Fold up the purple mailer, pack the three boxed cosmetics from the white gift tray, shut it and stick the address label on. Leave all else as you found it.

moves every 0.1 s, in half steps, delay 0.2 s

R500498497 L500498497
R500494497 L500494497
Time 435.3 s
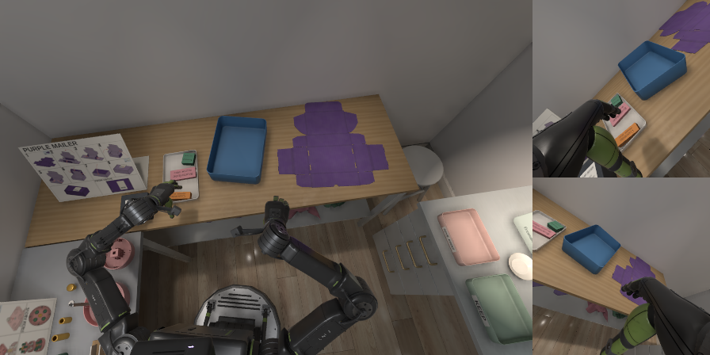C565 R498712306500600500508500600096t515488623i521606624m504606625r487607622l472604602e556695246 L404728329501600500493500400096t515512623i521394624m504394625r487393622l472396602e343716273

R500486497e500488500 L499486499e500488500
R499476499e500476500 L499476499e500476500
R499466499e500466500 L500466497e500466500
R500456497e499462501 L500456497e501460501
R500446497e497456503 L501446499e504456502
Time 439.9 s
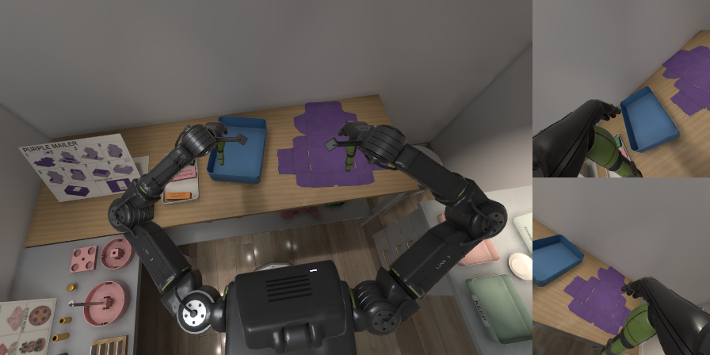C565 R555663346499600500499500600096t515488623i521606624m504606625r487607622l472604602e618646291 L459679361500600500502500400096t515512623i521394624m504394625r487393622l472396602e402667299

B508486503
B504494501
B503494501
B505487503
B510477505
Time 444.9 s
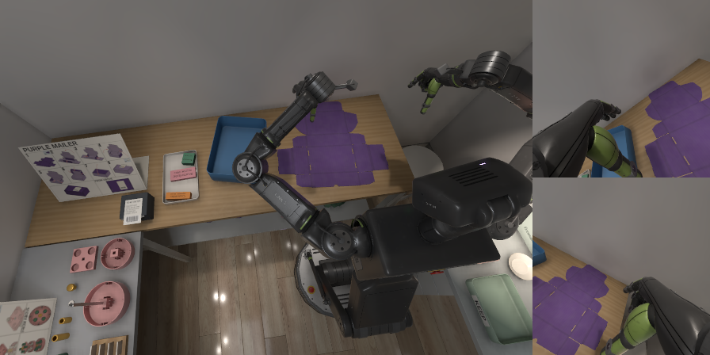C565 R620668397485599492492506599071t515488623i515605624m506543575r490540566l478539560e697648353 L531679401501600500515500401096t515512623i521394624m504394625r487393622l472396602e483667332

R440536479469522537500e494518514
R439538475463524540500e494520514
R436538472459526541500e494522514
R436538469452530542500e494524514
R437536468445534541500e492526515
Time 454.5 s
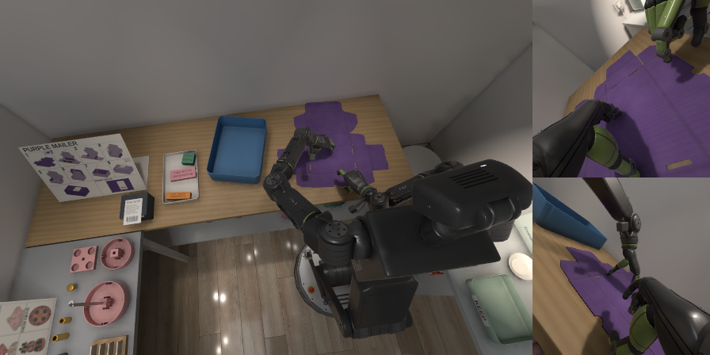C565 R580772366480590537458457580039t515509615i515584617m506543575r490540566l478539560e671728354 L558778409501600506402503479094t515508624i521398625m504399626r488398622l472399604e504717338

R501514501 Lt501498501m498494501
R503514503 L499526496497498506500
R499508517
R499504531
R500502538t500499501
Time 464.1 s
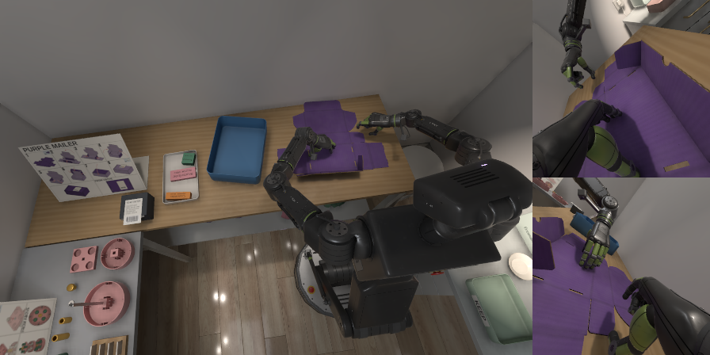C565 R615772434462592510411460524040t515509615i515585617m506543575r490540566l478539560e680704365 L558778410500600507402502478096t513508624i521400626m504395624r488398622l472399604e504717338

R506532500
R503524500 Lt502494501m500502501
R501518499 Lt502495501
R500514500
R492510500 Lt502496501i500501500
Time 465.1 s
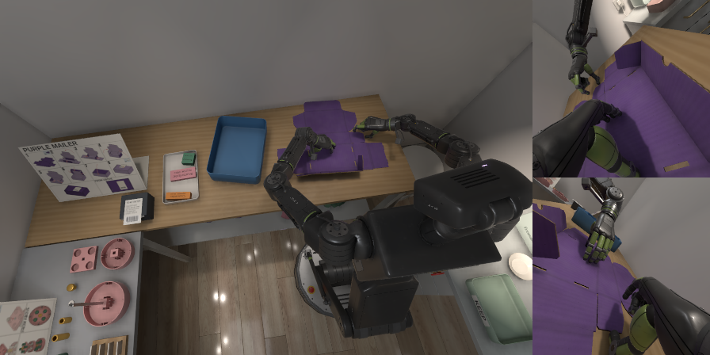C565 R612780434462592510411461524039t514510615i515585617m506543575r490540566l478539560e674709365 L558778410500600507402502478096t513509624i521400626m504395624r488398622l472399604e504717338

Lt502494502i500501500m500502501
Rt501502500 Lt502492502i500502500
hold
R485504495t502503500 Lt502494501
R487496495t502504500 Li500501500
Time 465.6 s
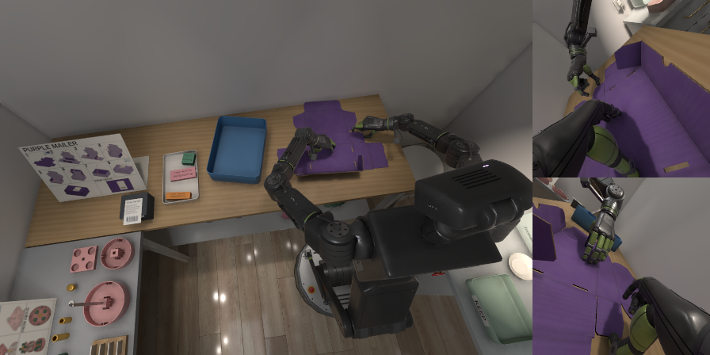C565 R611779435463592511411462524042t514507615i515585617m506543575r490540566l478539560e673709366 L558778410501600507403502478095t513508624i521400626m504395624r488398622l472399604e504717338

R487486495 Lt502496501
R486476497 Lt502494502i500502501
R483470497t503505499 Lt502490502i500503501m500503501
R479468495t503506499 Lt502491502i500505500m500502501r500506500l500504502
R476468495 Lt502493502i500504500
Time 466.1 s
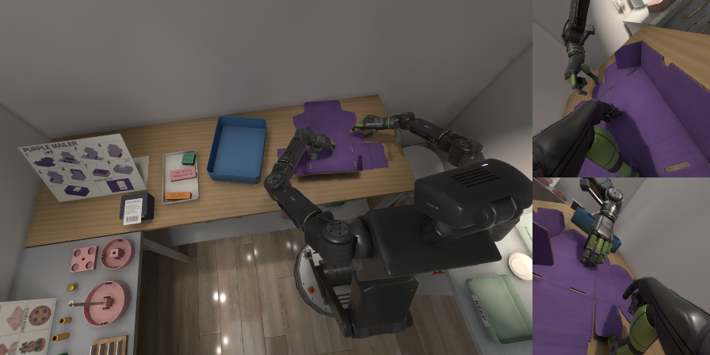C565 R611776435463592511411461524042t514506616i515585617m506543575r490540566l478539560e675707366 L558778410500600507402502478096t513509624i521400626m504395624r488398622l472399604e504717338

R470466495t504507498 Lt502494501i500503500m500501501
R465468495t503507498 Lt502495501
R461470493t503507498 Li500502501
R487484495500502503500 Lt502496502
R541506500499508501500t502504499
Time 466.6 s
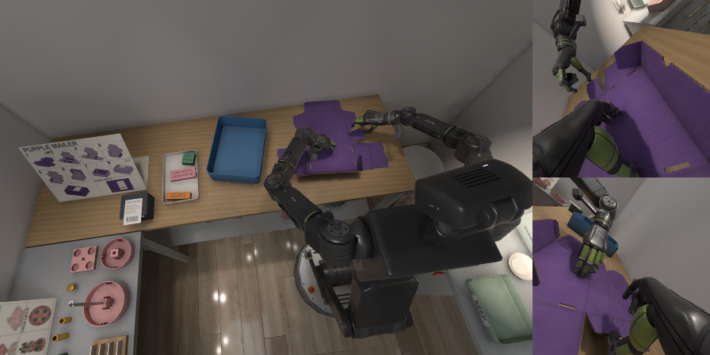C565 R607767435463592511411461524039t515510615i515585617m506543575r490540566l478539560e678702367 L558778410500600507403502478096t513509623i521400625m504395624r488403622l472403606e504717338

R571534505499514501500t502501499
R551562505500516503500t499497501 Lt502498501i500499500r500494500l500496498
R515564502501512501500t498495501
R493538501 Lt502499500
R473512500
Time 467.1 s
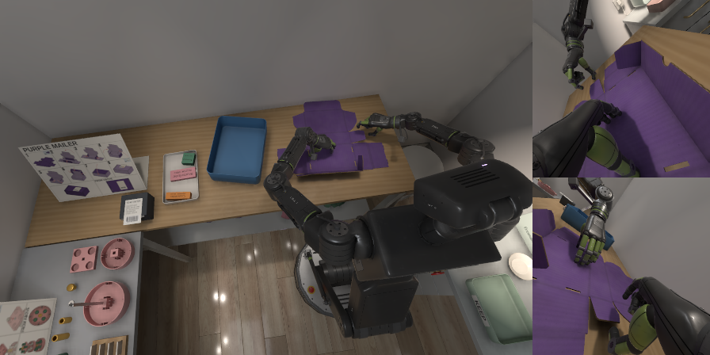C565 R616776435463592513414461532036t517512615i515585617m506543575r490540566l478539560e682705364 L558778410500600507403502478096t513508624i521399625m504395624r488400622l472400605e504717338

R451500497500500500500 Lt502498501
R452498495
R476496498
R494498500
hold
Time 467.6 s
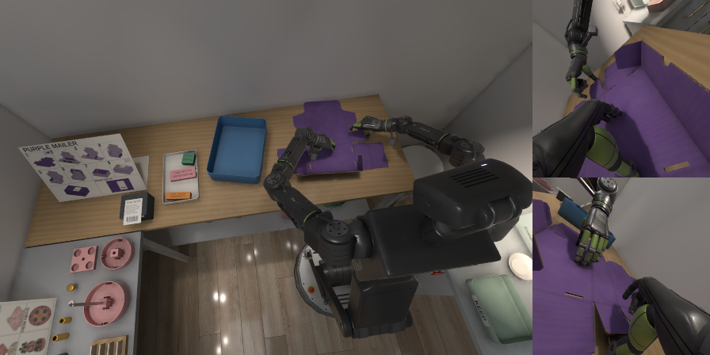C565 R608778435463592514414461533039t515510615i515585617m506543575r490540566l478539560e677708365 L558778410500600507402502478096t513509624i521399625m504395624r488398622l472399604e504717338

hold
R479472498
R458448496 Lt502499500
R439446496
R428464493
R420486493 Lt502498501
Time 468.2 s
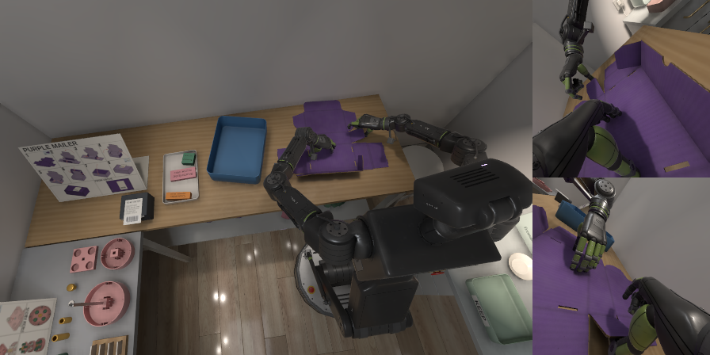C565 R603773435463592514414460533040t515509615i515585617m506543575r490540566l478539560e677705366 L558778410500600507402502478096t513509624i521399625m504395624r488398622l472399604e504717338

R421512494
R434540496t500502501
R449554495
R473538498
R497506500 Lt502497501i500501500
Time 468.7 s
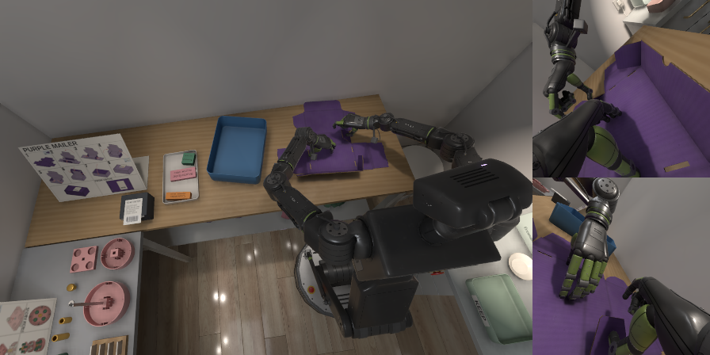C565 R584773434463592514414461533040t515509615i515585617m506543575r490540566l478539560e665705370 L558778410501600507402502478096t513509624i521399625m504395624r488398622l472399604e504717338

R540468501t501500500
R576432503t501499500
R594418495500494500500
R590430479499488499500t500499500
R590458465499484499500
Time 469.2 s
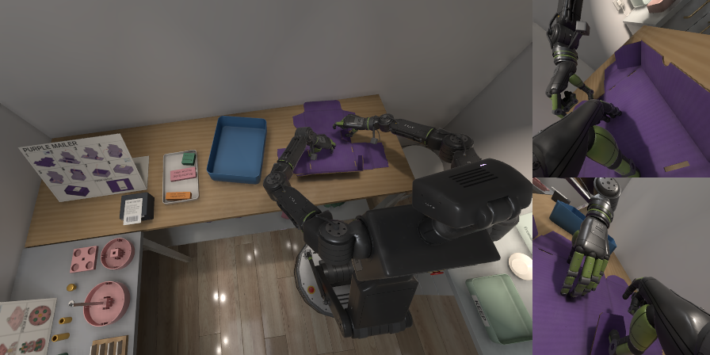C565 R588770434463592515414461533038t515510616i515585617m506543575r490540566l478539560e670703369 L558778410500600507402502478096t513509624i521399625m504395624r488398622l472399604e504717338

R592486452499484499500 Lt502498500i500500501
R594508445500486500500
R593522444499486501500 Lt502498501
R590530444499486501500
R587534444499488501500
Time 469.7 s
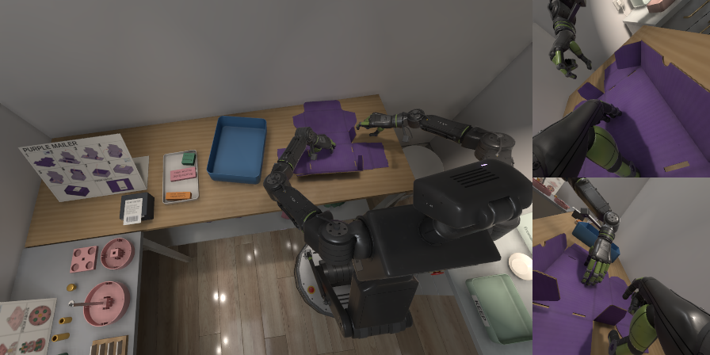C565 R613761424463592510411461523039t515510616i515585617m506543575r490540566l478539560e693695362 L558778410500600507402502478096t513509624i521399626m504395624r488398622l472399604e504717338

R585546448500492500500
R574552456500496500500
R543534473 Lt502497501
R513512491
hold
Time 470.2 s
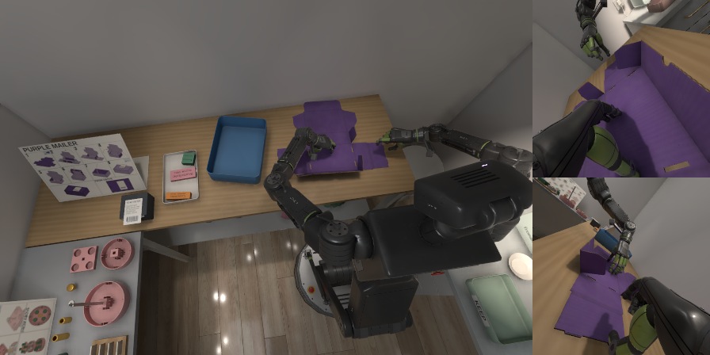C565 R636772409461592507409461515039t515510616i515585617m506543575r490540566l478539560e706699349 L558778410500600507402502478096t513509624i521399626m504395624r488398622l472399604e504717338

hold
Lt502496501m500502501
Li500501500
hold
R497498500 Lt502496501
Lt502497501i500500501
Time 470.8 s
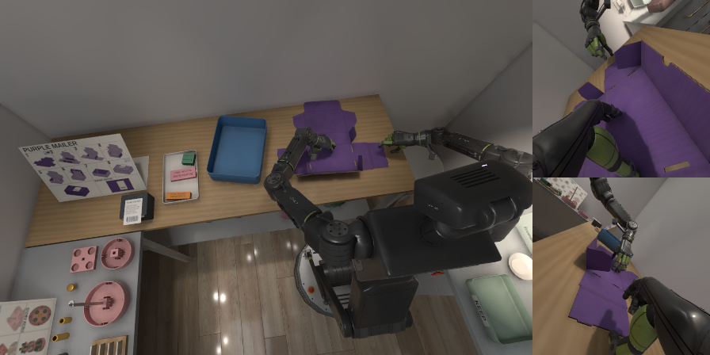C565 R638774408461592507409461515039t515510616i515585617m506543575r490540566l478539560e707700348 L558778410500600507403502478096t513509624i521399626m504395624r488398622l472399604e504717338

Lm500501501
hold
hold
R494512500500498500500 Lt502495501m500502501
R490524501
R493524501
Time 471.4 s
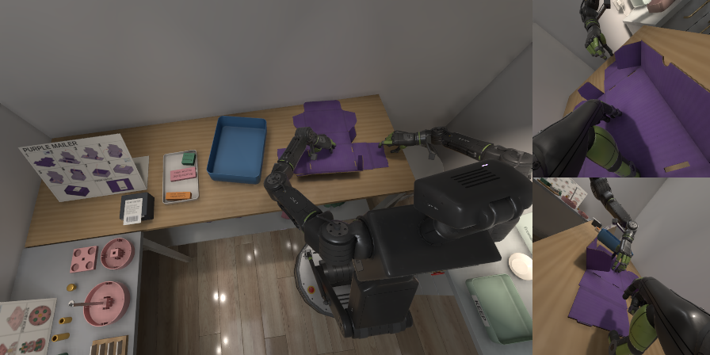C565 R638774408461592507409461515039t515510616i515585617m506543575r490540566l478539560e707700349 L558778410500600507402502478096t513509624i521400626m504395624r488398622l472399604e504717338

R497518500
R499514499 Lt502496502
R496512498 Lt502497501m500501501
R482512498
R469510496
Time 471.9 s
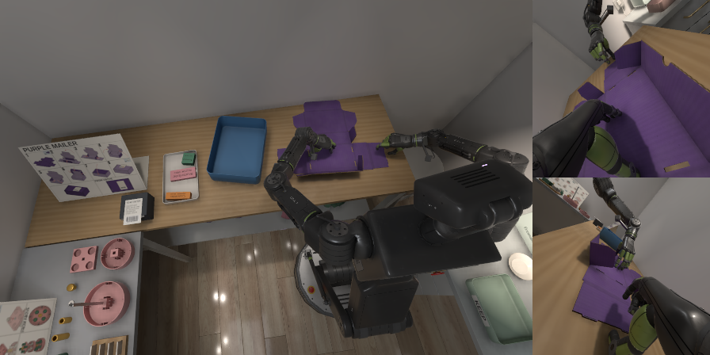C565 R637779408461592506409460514038t515510615i515585617m506543575r490540566l478539560e704704350 L558778410500600507402502478096t513509623i521400626m504395624r488398622l472399604e504717338

R461508496t500497501
R463508496
R470508495
Rt501500501
Lt502497501
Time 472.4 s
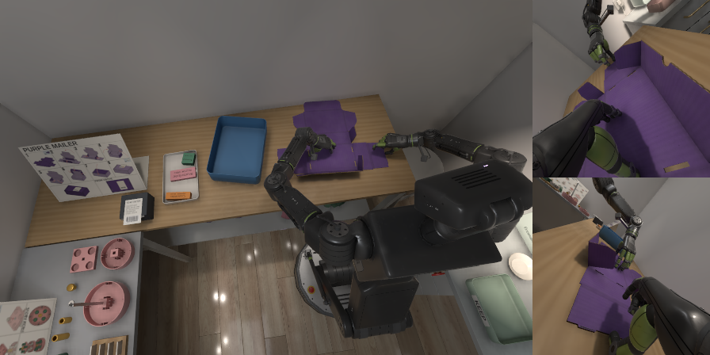C565 R633779409462592507409462515041t514508615i515585617m506543575r490540566l478539560e702703351 L558778410500600507403502478096t513510623i521400626m504395624r488398622l472399604e504717338

R480514494t502503501
R482512492t502504501 Li500498499
R486502494
R490492495t503505501
R487482495
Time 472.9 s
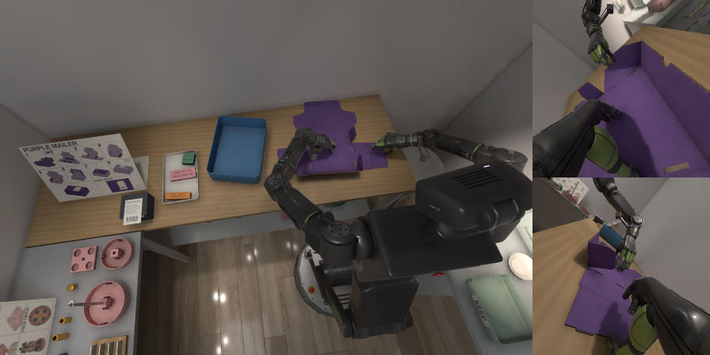C565 R632779409463593507408463514043t514506616i515585617m506543575r490540566l478539560e702703351 L558778410500600507403502478096t513510623i520400626m504395624r488398622l472399604e504717338

R487474495t504506499
R483468494t504508498
R478466494
R470462495t504508497
R477460499t499499499
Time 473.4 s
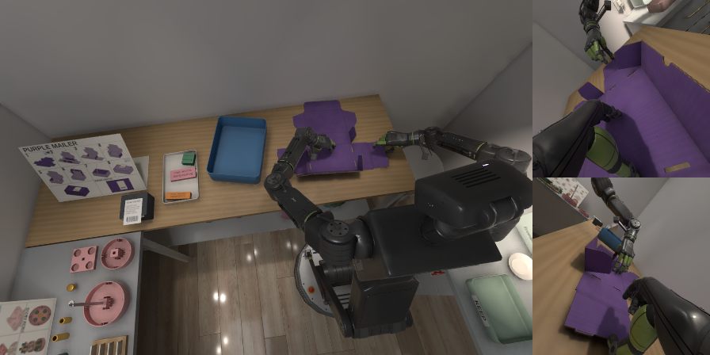C565 R631774408462592507409462514043t514506617i515585617m506543575r490540566l478539560e704700351 L558778410501600507403502478096t513510623i521401626m504395624r488397622l472399604e504717338

R473462498t498497500
R477470496t498496501
R525488501500504500500
R576514508500510500500t499499500
R573552508500514500500 Li500498499
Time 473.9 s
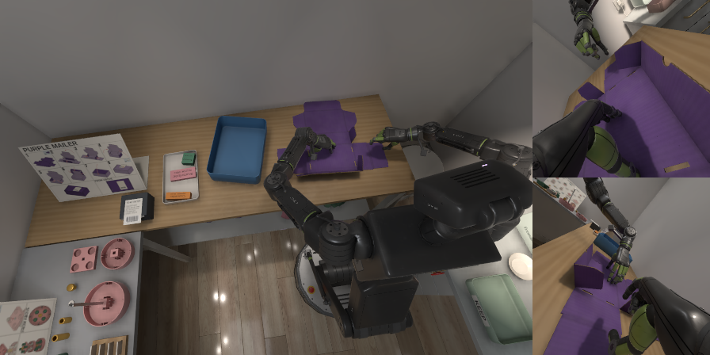C565 R624765408461592506409461514039t516510615i515585617m506543575r490540566l478539560e705696352 L558778410501600507403502478096t513510623i520401626m504395624r488397622l472399604e504717338

R538578506500514500500
R507562502500508500500
R487528501
R463506499
R449498495
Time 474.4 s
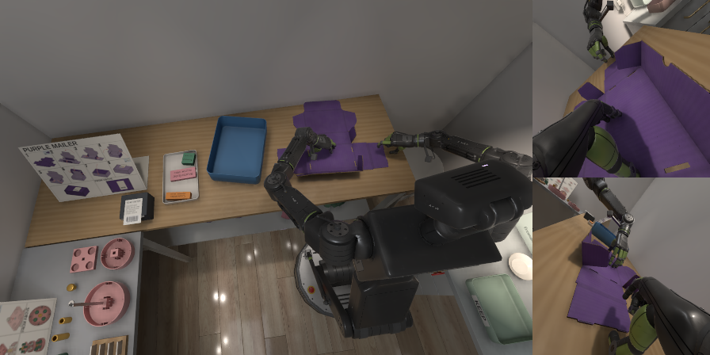C565 R638777409462592510411461523040t515509615i515585617m506543575r490540566l478539560e707702347 L558778410501600507403502478096t513510623i520401626m504396624r488397622l472399604e504717338

R463496496
R477496496
Rt502506499
Rt503507499
R486500497500498503500t503508499 Lt502497501
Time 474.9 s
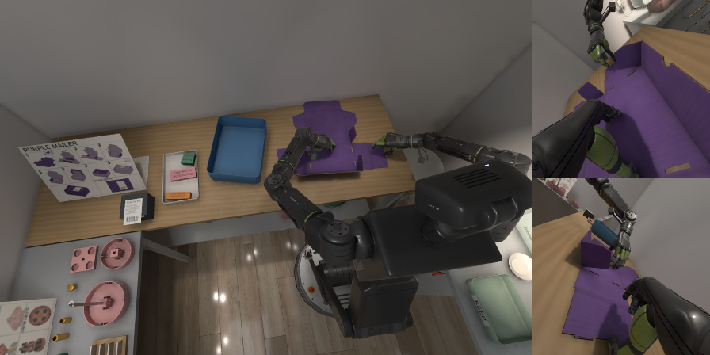C565 R632778409463592511411462523044t513504616i515585617m506543575r490540566l478539560e705703349 L559778410501600507402502478096t513510623i520401626m504396624r488398622l472399604e504717338

R486504494498488504500t503509499
R485508492498480504500t503510498e478508518
R483504494500484503500t503509498
R480498494t503509498
R480490494
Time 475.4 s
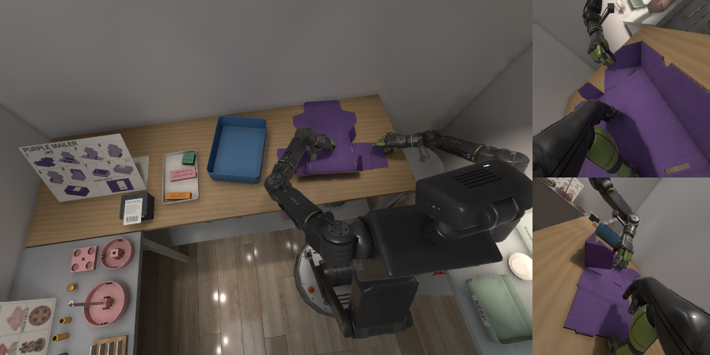C565 R632778409463593507409462517042t514507616i515585617m506543575r490540566l478539560e703702351 L559778410501600507403502478096t513511623i520401626m504396624r488397622l472399604e504717338

R482486495t502509497
R485480498t501509497
R482476498t500509497
R477472496
R475474496
